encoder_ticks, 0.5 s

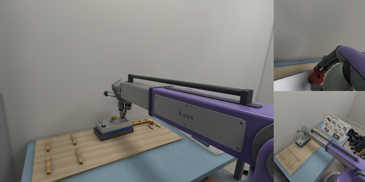R joints -15 87 225 -28 -62 53, 835 137 106, 0 2 -100, 86 -51 -1, 23, tips 14 29 122, 24 66 123, 6 66 122, -8 28 67, -17 30 58. Torso joints 709. Base. Camera -63 308 473, 94 -27 -23, -27 -96 4
1883,3034,225,1729,1345,2656,23,14,29,122,24,66,123,6,66,122,-8,28,67,-17,30,58,709,0,0,2048

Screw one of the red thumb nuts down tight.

1850,3036,271,1631,1139,2980,8,18,49,115,22,54,120,6,57,119,-8,28,64,-17,31,58,709,0,0,2048
